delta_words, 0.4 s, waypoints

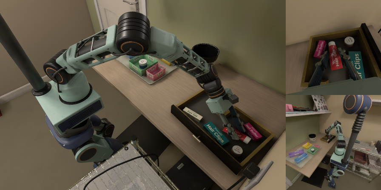R 349 674 396, 47 72 -51, -73 0 -68, 38. Base. Camera 712, -5 73 68, 100 7 0

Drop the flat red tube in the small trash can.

R left 2 up 78 away 13 tipaway 1 cw 2 tipleft 2 close 6 B500500500
